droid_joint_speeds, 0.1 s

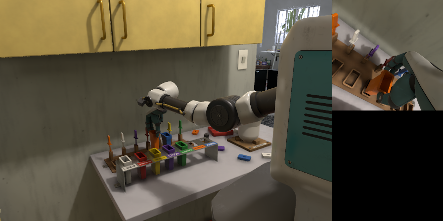R joints 59 -8 37 -15 -60 18, 724 -166 123, -1 0 -100, 99 -17 -1, 47, tips 15 15 124, 23 77 125, 6 77 125, -10 41 62, -21 39 56. Torso joints 386. Base. Camera -98 406 517, 75 -59 -28, -62 -78 -3

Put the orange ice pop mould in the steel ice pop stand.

[-0.05, 0.02, 0.79, 0.09, -0.72, -0.21, 0.67, 0.000, 0.000, 0.000, 0.000, 0.000, 0.000, 0.000, 0.000, 0.000, 0.000, 0.000, 0.000, 0.000, 0.000, 0.000, 0.000, 0.000, 0.000, 0.00]
